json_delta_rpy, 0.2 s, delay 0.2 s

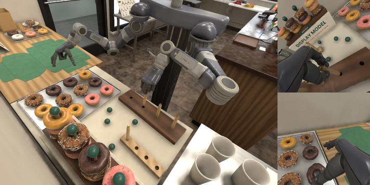R 539 -408 151, 31 39 -87, 79 -62 0, 96, tips 15 -12 123, 23 106 124, 6 106 125, -10 40 66, -21 39 59. L 366 108 164, 0 0 -100, -100 0 0, 10, tips 15 -31 124, 23 -55 125, 6 -58 126, -9 -40 63, -21 -39 57. Base. Camera 868 415 689, -60 -42 -68, -64 76 9

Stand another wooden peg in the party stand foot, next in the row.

{"left": {"position": {"x": 0.3, "y": 0.1, "z": -7.6}, "grip": 0.07}}
